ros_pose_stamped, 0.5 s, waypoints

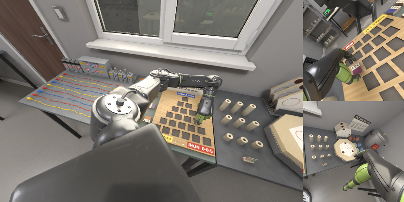R 448 -146 478, 0 0 -100, 100 0 0, 96, tips 15 -12 123, 21 106 124, 4 106 125, -13 107 122, -28 104 102. L 462 247 55, 0 -1 -100, 73 68 -1, 47, tips 15 -15 124, 24 -78 125, 6 -78 125, -10 -39 64, -22 -39 58. Base. Head 63 49. Camera 59 69 596, 30 59 -75, 89 -46 0
right_pose: {position: {x: 0.4475, y: -0.1462, z: 0.4782}, orientation: {x: -0.707, y: -0.707, z: 0.001, w: 0.001}}
right_gripper: {position: 0.0960}
right_thumb: {thumb_x: 0.0150, thumb_y: -0.0121, thumb_z: 0.1231}
right_index: {index_x: 0.0211, index_y: 0.1056, index_z: 0.1242}
right_middle: {middle_x: 0.0040, middle_y: 0.1063, middle_z: 0.1253}
right_ring: {ring_x: -0.0125, ring_y: 0.1067, ring_z: 0.1216}
right_little: {little_x: -0.0281, little_y: 0.1044, little_z: 0.1022}
left_pose: {position: {x: 0.4619, y: 0.2469, z: 0.0547}, orientation: {x: 0.397, y: 0.918, z: -0.007, w: 0.001}}
left_gripper: {position: 0.0473}
left_thumb: {thumb_x: 0.0149, thumb_y: -0.0154, thumb_z: 0.1243}
left_index: {index_x: 0.0241, index_y: -0.0776, index_z: 0.1250}
left_middle: {middle_x: 0.0060, middle_y: -0.0779, middle_z: 0.1251}
left_ring: {ring_x: -0.0100, ring_y: -0.0393, ring_z: 0.0640}
left_little: {little_x: -0.0216, little_y: -0.0392, little_z: 0.0585}
base: {forward: 0.0000, left: 0.0000, turn_left: 0.000}
head: {pan: 1.091, tilt: 0.850}

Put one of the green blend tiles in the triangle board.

right_pose: {position: {x: 0.4473, y: -0.1450, z: 0.4784}, orientation: {x: -0.707, y: -0.707, z: 0.001, w: 0.001}}
right_thumb: {thumb_x: 0.0149, thumb_y: -0.0120, thumb_z: 0.1231}
left_pose: {position: {x: 0.3989, y: 0.4183, z: 0.0674}, orientation: {x: 0.599, y: 0.801, z: -0.004, w: -0.005}}
left_gripper: {position: 0.0475}
left_thumb: {thumb_x: 0.0150, thumb_y: -0.0153, thumb_z: 0.1243}
left_index: {index_x: 0.0241, index_y: -0.0778, index_z: 0.1250}
left_middle: {middle_x: 0.0060, middle_y: -0.0780, middle_z: 0.1251}
left_ring: {ring_x: -0.0100, ring_y: -0.0405, ring_z: 0.0664}
left_little: {little_x: -0.0206, little_y: -0.0391, little_z: 0.0600}
head: {pan: 1.088, tilt: 0.850}
